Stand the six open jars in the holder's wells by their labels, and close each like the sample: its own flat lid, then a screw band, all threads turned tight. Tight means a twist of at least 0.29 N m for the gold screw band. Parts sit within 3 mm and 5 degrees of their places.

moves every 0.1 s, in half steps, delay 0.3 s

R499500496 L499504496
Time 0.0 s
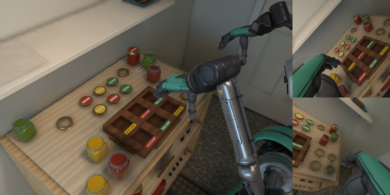C543 R593617446499600500440500580096t515488623i521606624m504606625r487607622l472604602e676605457 L529614367500600499560499420096t515512623i521394624m504394625r487393622l472396602e571628295

hold
Li501500500r500511501l500502501
Li502500500m501500500r500542494l502524507
Lm502500500r502564467l506554496
Li502500500r503553448l507562468
Lr502525453l504540454
Ll502513464
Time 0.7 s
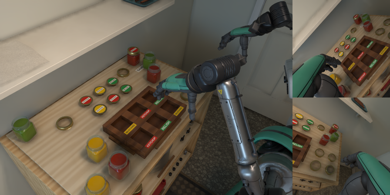C543 R593617446499600500440500580096t515488623i521606624m504606625r487607622l472604602e676605457 L529614367500600499560499420096t515512623i523395624m505394625r488435615l474421609e571628295

Lr500500492
hold
Lr500500498l501500498
Ri501500500r500489501l500498501
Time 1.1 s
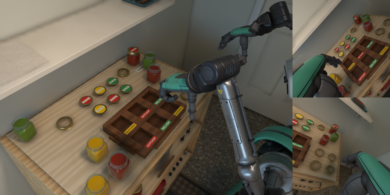C543 R593617446499600500440500580096t515488623i521606624m504606625r487607622l472604602e676605457 L529614367500600499560499420096t515512623i524395624m506394625r490460568l478461564e571628295

Ri502500500m501500500r500458494l502476507 Ll500500498
Rm502500500r502436467l506446496 Ll500500498
Rm502500500r503447447l507438468
Ri501500500r502475452l504460454
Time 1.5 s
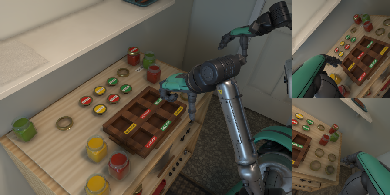C543 R593617446499600500440500580096t515488623i522605624m504606625r487579621l473591608e676605457 L529614367500600499560499420096t515512623i524395624m506394625r490460566l479461562e571628295

Ll500500499
Rl501500485
Rr500500498l501500497
R498504498l501500498 L499506496
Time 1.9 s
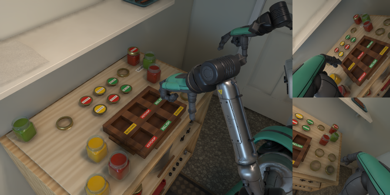C543 R593617446499600500440500580096t515488623i524605624m506606625r490540568l478539564e676605457 L529614367500600499560499420096t515512623i524395624m506394625r490460566l478461560e571628295

Re517500517 Le504480501
R498504498l500500498e521492519 L499506494e503476495
Rl500500498e523484519 Le501472492
R499504496e525482518 Le500472490
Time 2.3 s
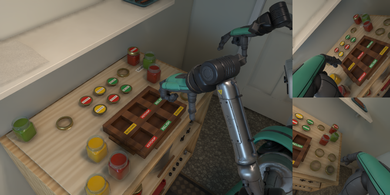C543 R593618446499600500440500580096t515488623i524605624m506606625r490540567l479539562e676605457 L529614367500600499560499420096t515512623i524395624m506394625r490460566l478461560e571628294

Re527476518 L499508494e500470488
Re529474518 Le501468484
R499502496e529470516 L499508492e505462483
Re527472514 Le507460483
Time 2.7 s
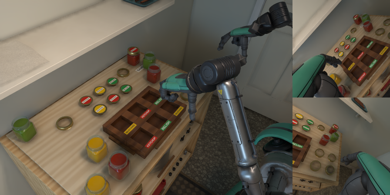C543 R593618446499600500440499580096t515488623i524605624m506606625r490540567l478539560e679599458 L529614367500600499560499420096t515512623i524395624m506394625r490460566l478461560e570626291

R499502496e527474514 Le508460485
Re524478512 L501506494e504462489
R500500498e524482510 L501504496e499468496
Re522488511 Le496476501
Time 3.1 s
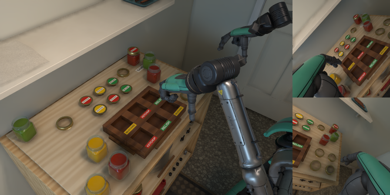C543 R593618445499600500440499580096t515488623i524605624m506606625r490540567l478539560e681592458 L529614366500600500560499420096t515512623i524395624m506394625r490460566l478461560e573620286

R499498496 L499504494
hold
hold
L501502496
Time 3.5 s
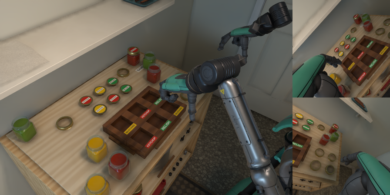C543 R593618446499600500440500580096t515488623i524605624m506606625r490540567l478539560e683588458 L529614366500600500560499420096t515512623i524395624m506394625r490460566l478461560e575615283

R499498496
hold
hold
R497502494
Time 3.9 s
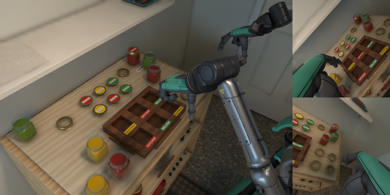C543 R593618446499600500440500580096t515488623i524605624m506606625r490540567l478539560e683588458 L529614367500600500560499420096t515512623i524395624m506394625r490460566l478461560e575615283

R494506489494498501500
R491512479486494502500e517508517
R489516469481492505500e520512521
R487520458473490508500e520516523
R483524448465488510500e520522525
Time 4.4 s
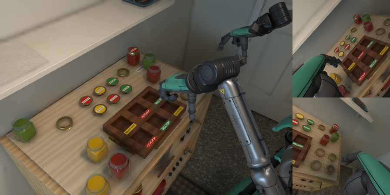C543 R592619444499600495438503579096t515488623i524605624m506606625r490540567l478539560e683588458 L529614367500600500560499420096t515512623i524395624m506394625r490460566l478461560e575615283

R480520438457488511500e521526527
R480516426447488513500e519530529
R481508418439490514500e521534531
R482494414432492515500e524538533
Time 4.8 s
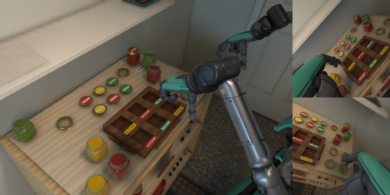C543 R589622435494597475433514572096t515488623i524605624m506606625r490540567l478539560e684591461 L529614367500600500560499420096t515512623i524395624m506394625r490460566l478461560e575615283

R484480411424494516500e524544535
R484462415418500517500e528544534
R484444428410506517500e528548534
R483428446401512512500e530556536
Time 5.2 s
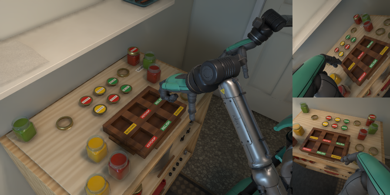C543 R585622416488575435425536556096t515488623i524605624m506606625r490540567l478539560e685597465 L529614366500600500560499420096t515512623i524395624m506394625r490460566l478461560e575615283

R481416471394520509500e532558535
R478416502389526502500e534560533
R476420536382532495500e533566531
R471440572378538483500e537572530
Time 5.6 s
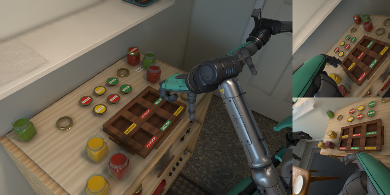C543 R581607402478517404422557528096t515488623i524605624m506606625r490540567l478539560e688605470 L529614366500600500560500420096t515512623i524395624m506394625r490460566l478461560e575615283

R470472602376542474500e541574528
R469510623377546465500
R473554634379548457500
R483594634382548450500e543572515
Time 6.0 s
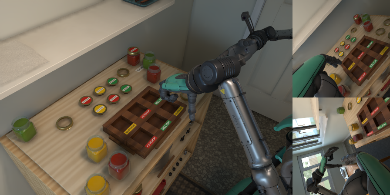C543 R574589417450438439431570485096t515488623i524605624m506606625r490540567l478539560e692616475 L529614366500600500560499420096t515512623i524395624m506394625r490460566l478461560e575615283

R499630630386550446500e547572513
R515656619391550443500e548560508
R534660608397552442500e549544504
R552654597401552441500e551532502
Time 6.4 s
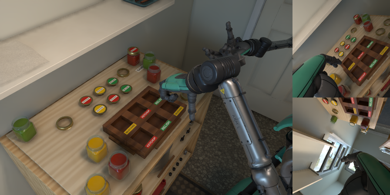C543 R570608449420444520442563448096t515488623i524605624m506606625r490540567l478539560e698629477 L529614366500600500560500420096t515512623i524395624m506394625r490460566l478461560e575615283

R569636586404554447500e551522500
R579616576407556452500e549516500
R584588565412556458500e544510499
R584562555415556463500e542506499
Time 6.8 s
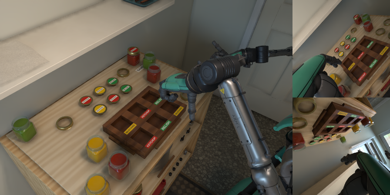C543 R579639470425503566442543431096t515488623i524605624m506606625r490540567l478539560e706636478 L529614367500600500560499420096t515512623i524395624m506394625r490460566l478461560e575615283

R580536546420554470500e540500498
R577518536427550475500e538500498
R571500527432546481500e536500496
R564490518439540484500
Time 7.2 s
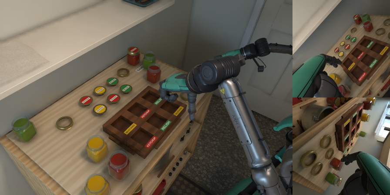C543 R600659485468570563421516441096t515488623i524605624m506606625r490540567l478539560e713638478 L529614367500600500560499420096t515512623i524395624m506394625r490460566l478461560e575615283

R557480513445536487500
R550476506452530490500
R541476501458524493500
R532478499466518493500
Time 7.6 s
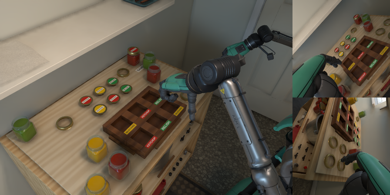C543 R616659489492595530407504463096t515488623i524605624m506606625r490540567l478539560e718637477 L529614367500600500560499420096t515512623i524395624m506394625r490460566l478461560e575615283

R526482500475514494500
R518486497481510497500
R512492496488506498500
hold
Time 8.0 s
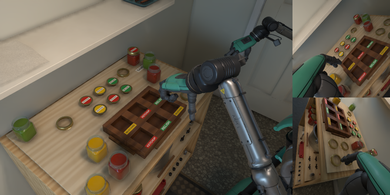C543 R624654489499600505403500477096t515488623i524605624m506606625r490540567l478539560e722636477 L529614367500600500560499420096t515512623i524395624m506394625r490460566l478461560e575615283

hold
hold
hold
hold
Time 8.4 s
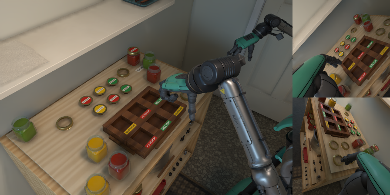C543 R625653488500600500402500479096t515488623i524605624m506606625r490540567l478539560e722636477 L529614366500600500560499420096t515512623i524395624m506394625r490460566l478461560e575615283

R499500494
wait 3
B501501500
B505507499
B511516498
B518525497
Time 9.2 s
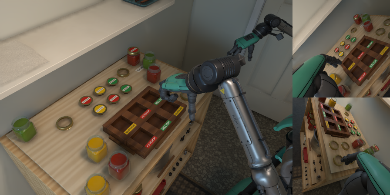C543 R625653488500600500402500479096t515488623i524605624m506606625r490540567l478539560e722636477 L529614367500600500560499420096t515512623i524395624m506394625r490460566l478461560e575615283

B525533496
B530540495
B534546494
B537550494
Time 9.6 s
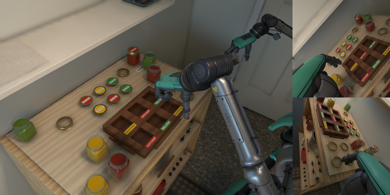C543 R617653488499600500402499480096t515488623i524605624m506606625r490540567l478539560e712636476 L521614367500600500559500419096t515512623i524395624m506394625r490460566l478461560e563615283

B539553494
R501508506 B538556494
B537553493
L506500511 B536548493
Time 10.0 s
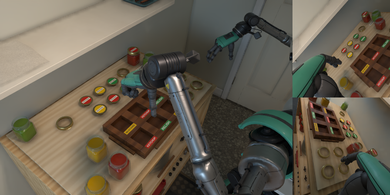C543 R594652488500600500402500481096t515488623i524605624m506606625r490540567l478539560e689636476 L496614369500600500558500418096t515512623i524395624m506394625r490460566l478461560e535614286

B533542494
B529536496
B523529497
B516522497
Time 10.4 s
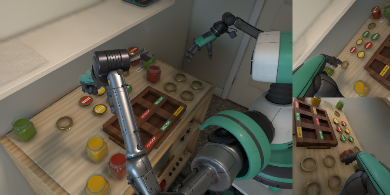C543 R567653490500600500401500484096t515488623i524605624m506606625r490540567l478539560e665636475 L466615374500600499556499417096t515512623i524395624m506394625r490460566l478461560e507615289

B509513498
hold
hold
hold
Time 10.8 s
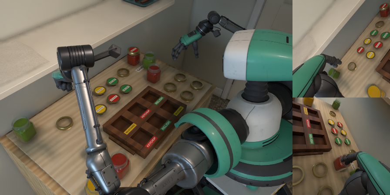C543 R556653491500600500401500484096t515488623i524605624m506606625r490540567l478539560e654636475 L454615375501600499555499417096t515512623i524395624m506394625r490460566l478461560e494615291

hold
hold
hold
hold
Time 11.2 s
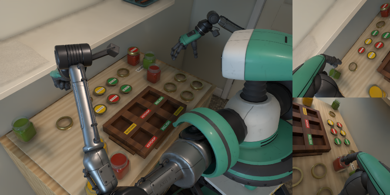C543 R557653491500600500401500484096t515488623i524605624m506606625r490540567l478539560e654636475 L455614375500600500555500417096t515512623i524395624m506394625r490460566l478461560e494614291

hold
R492504501 L501512496500502500500
R480508503 L502524489500506500500
R461514506500502500500 L503542479500514500500
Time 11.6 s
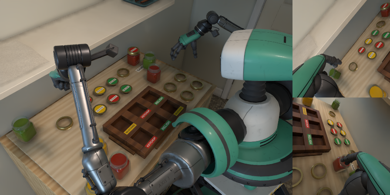C543 R556653491500600500401500484096t515488623i524605624m506606625r490540567l478539560e654636475 L454614375500600500555500417096t515512623i524395624m506394625r490460566l478461560e494615291

R445520509 L505560471500520500500
R427526512500504500500 L506578463500524500500
R413530514 L507592456500528500500
R405530515502504502500 L507596454500530500500
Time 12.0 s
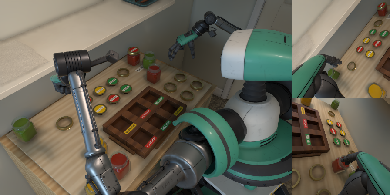C543 R549655492500600500401500485096t515488623i524605624m506606625r490540567l478539560e647637476 L455622371500600499547499412096t515512623i524395624m506394625r490460566l478461560e500616285

R407530515502504502500 L507594456502530500500
R419526513 L508584460500526500500
R435522511502502500500 L507572466500522500500
R455516509502502500500 L506550477500516500500
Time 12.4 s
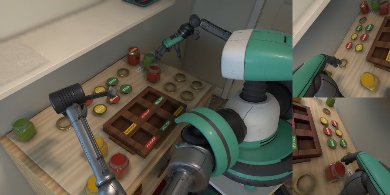C543 R530661496500600499401500488096t515488623i524605624m506606625r490540567l478539560e630638477 L457641362500600500528500404096t515512623i524395624m506394625r490460566l478461560e512620277

R473512506 L504532485500510500500
R486506502500502502500 L501514494
hold
hold
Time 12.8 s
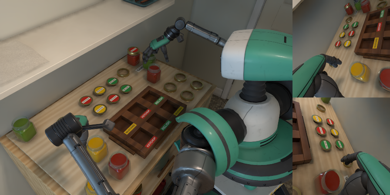C543 R520665497501600500401501489096t515488623i524605624m506606625r490540567l478539560e619638475 L458652357500600500516500401096t515512623i524395624m506394625r490460566l478461560e516623275

hold
hold
hold
R502502502 L500504500
R503502504
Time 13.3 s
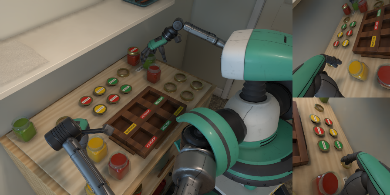C543 R519665498500600500401500489096t515488623i524605624m506606625r490540567l478539560e618638475 L458653357500600500515500401096t515512623i524395624m506394625r490460566l478461560e516623275

hold
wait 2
R503532495t500505501i500491501m500494500e511506502
R507558493t500511501i500486501m500489500e518518501
R505556495t500511501i500486501m500488500e514520500
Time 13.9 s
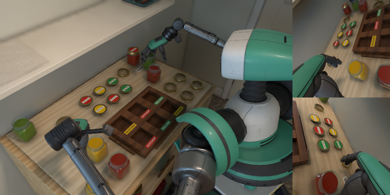C543 R519665498500600500401500490096t515488623i524605624m506606625r490540567l478539560e618638475 L458653357500600500515500401096t515512623i524395624m506394625r490460566l478461560e516623275

R502532500t500513500i500489500m500488500
Rt500512500i500489500m500488500
R500506500t500513500i500491500m500488500
Rt500506500i500496500m500495500
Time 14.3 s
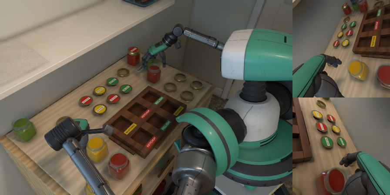C543 R520674497500600500401500490080t515498624i524591626m506595625r490540567l478539560e621642475 L458653357500600500515500401096t515512623i524395624m506394625r490460566l478461560e516623275

Rt500505500i500501500m500495500
Rt500507500i500497500m500497500r500500499l501500499
Rt501521498i499489499m500490498r500500497l501500497
Rt502533494i499482498m500484497
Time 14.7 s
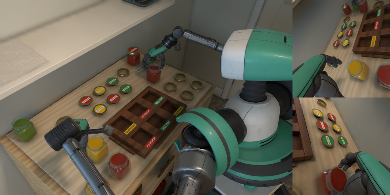C543 R520675497500600500401500489060t515509624i524584626m506584626r490540566l479539560e621642475 L458653357500600500515500401096t515512623i524395624m506394625r490460566l478461560e516623275

Rt502535493i498482498m500483496r500500497l501500497
Ri498481497m500483496r500500497l501500497
Rt502530494i498483498m500485497r500500497
R500500500t502525496i499486498m500487497r500500497l500500498
R502492500t501521497i499488499m500489498r500500497l500500498
R501480496t501518498i499490499m500491498l500500498
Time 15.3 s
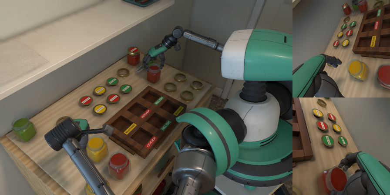C543 R520675497500600500401500489057t515511624i524583625m506583625r490539562l479539555e621642475 L457653357500600500515500401096t515512623i524395624m506394625r490460566l478461560e516623275

R495460481t501516498i499491499r500501497l500501498
R489446459500498502500t501514499i499492500m500493499
R483440436l500501499
R481446420500498500500t501517499i499491500m500492499r500501499l500501499
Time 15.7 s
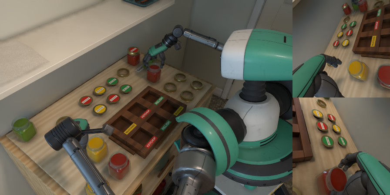C543 R519670495500600500401500489058t515510624i524583625m506583625r490540558l479540553e621641475 L458653357500600500515500401096t515512623i524395624m506394625r490460566l478461560e516623275

R477460409500498500500t501520498i499490499m500491499
R474476401499498504500t501523497i499488499m500489498r500501499l500501499e488486498
R475486399497498509500t502524496i499487498r500502499l500501499e492494499
R477492398498498511500e491500497
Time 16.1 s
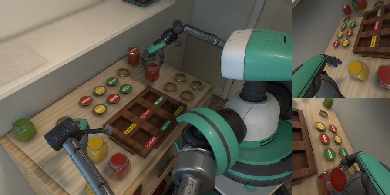C543 R515661480500600500401500488058t515510625i524583626m506583626r490541557l478541552e619637475 L458653357500600500515500401096t515512623i524395624m506394625r490460566l478461560e516623275

R477498398498496512500e487506496
R475496399496496515500t501522497i499489499e483504495
R475500399496498513500t501520497m500490498
R476500403498498512500t501519498i499490499m500491498
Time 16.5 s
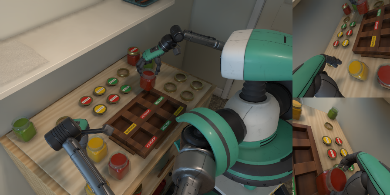C543 R509659459492600499401492486057t515510624i524583625m506583626r490542556l478542551e617637475 L457653357500600500515500401096t515512623i524395624m506394625r490460566l478461560e516623275

R480504412498498512500t501518498m500492498
R484506428498498511500i499491499
R490506449t501517498
R495506468499500504500
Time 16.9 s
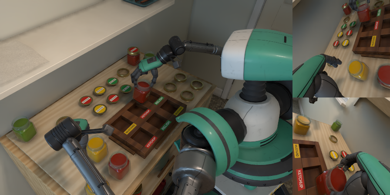C543 R503659437482598497403482485058t515510624i524582625m506583625r490543556l478542551e612639473 L457653357500600500515500401096t515512623i524395624m506394625r490460566l478461560e516623275

R498502486
R499500496
Rt501519498
hold
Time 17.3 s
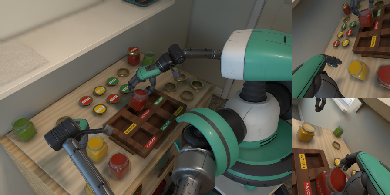C543 R502660431480598497403480485058t515510624i524582625m506582625r490543556l478542551e609641472 L457653357500600500515500401096t515512623i524395624m506394625r490460566l478461560e516623275

R500502500
R498510502
R498520502500502500500
R505518503
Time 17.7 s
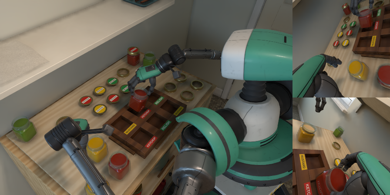C543 R502661431480598497403480485058t515510624i524582625m506582625r490543556l478542551e609641472 L457653357500600500515500401096t515512623i524395624m506394625r490460566l478461560e516623275

R511510502
R519504503
R520504501
R510506500501500496500
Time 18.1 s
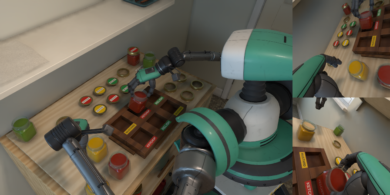C543 R503664432480598497403480486058t515510624i524582625m506582625r490543556l478542551e610643472 L457653357500600500515500401096t515512623i524395624m506394625r490460566l478461560e516623275

R496514499502500489500
R481522497503500481500i498489500m500490499e462478490
R475526496504500475500
R475524496504500477500t502519497i498488499m500489498
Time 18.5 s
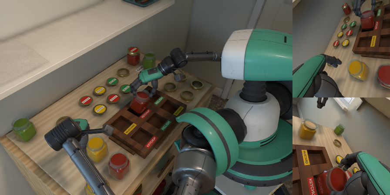C543 R503666432484599498402484486058t515511624i524584625m506584625r490543556l478542551e611643472 L457653357500600500515500401096t515512623i524395624m506394625r490460566l478461560e516623275

R479524495503500481500
R488516498502500488500t502520498i499488499
R494508499
Rt500521498i499489499m500491499
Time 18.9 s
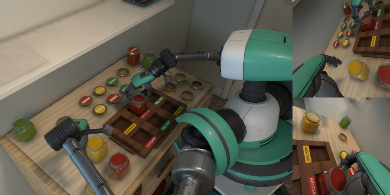C543 R499671431499600500401499486058t516510624i523583625m506582625r490543556l478542551e601640469 L457653357500600500515500401096t515512623i524395624m506394625r490460566l478461560e516623275

hold
hold
R502502500t500510499i499495500m500495499
R502500500t501500500i500499500m500500499
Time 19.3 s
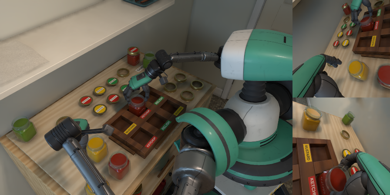C543 R498672431500600500401500485058t516510625i524583626m506583626r490543556l478542551e599639468 L457653357500600500515500401096t515512623i524395624m506394625r490460566l478461560e516623275

R500498500t501499500i500501500m500501500
R500496500t501498500i500501500m500501500
R502488500t500498500i500502500m500502500
R503480504t500498500i500503500m500503500
R504472522t499493500i500508500m500508500r500500503l500499503
